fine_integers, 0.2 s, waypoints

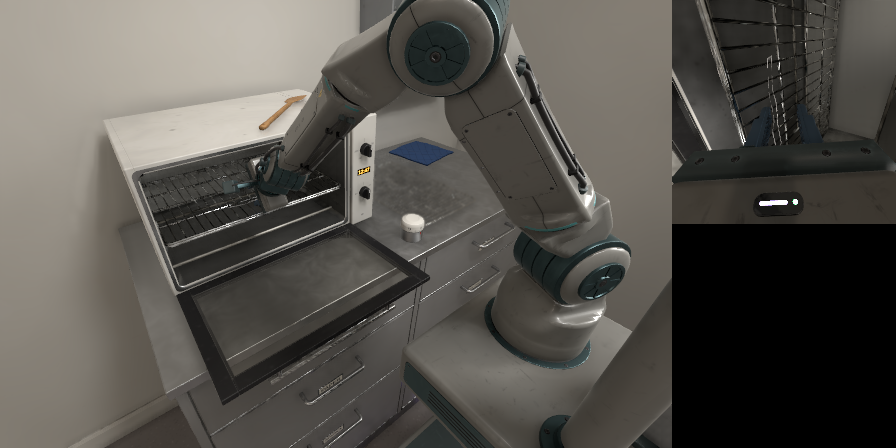R 627 259 1072, 82 0 -58, 58 0 82, 32. Camera -58 503 1444, 69 -48 -55, -58 -81 -2
62701,25912,107239,16482,16427,8488,3237

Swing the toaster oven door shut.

63033,25882,107671,16474,16442,8486,3753
